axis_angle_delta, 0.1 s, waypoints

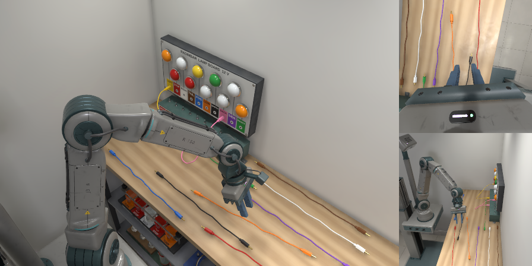R 444 -221 161, 9 -35 -93, -97 -24 0, 27. Base. Camera -47 -486 960, 54 50 -68, 69 -72 1

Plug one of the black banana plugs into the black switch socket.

position: -1.5 -2.0 -9.5; rotation: 0.08 0.01 -1.00 8.5
base: 0.0 0.0 0.0
